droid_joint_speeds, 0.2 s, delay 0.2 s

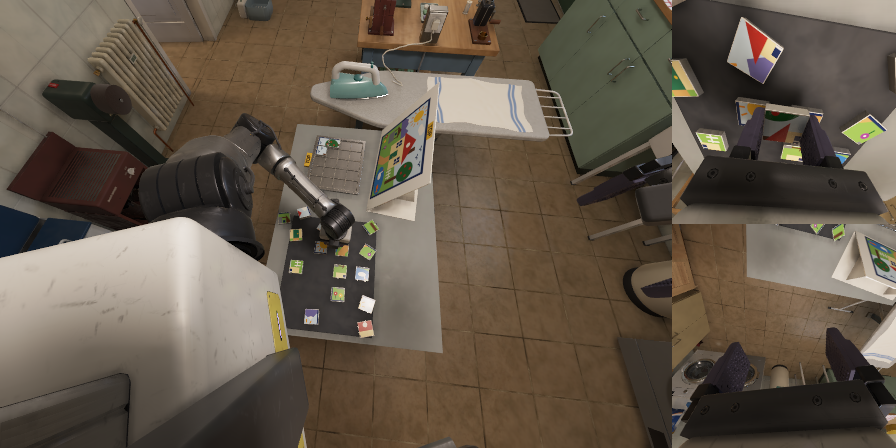R joints 118 8 -94 80 -63 95 -108, 499 43 588, 0 0 -100, 0 100 0, 94. L joints 1 58 -51 127 36 -81 -55, 229 281 64, -6 2 -100, 91 -40 -6, 45. Torso joints 550. Base. Head 75 69. Camera 174 54 814, 9 35 -93, 97 -26 0

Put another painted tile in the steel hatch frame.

[0.00, 0.00, 0.00, 0.00, 0.00, 0.00, 0.00, 0.00, 0.02, 0.47, 0.13, -0.48, 0.58, 0.53, -0.62, 0.62, 0.000, 0.000, 0.000, 0.00, 0.00, 0.00]
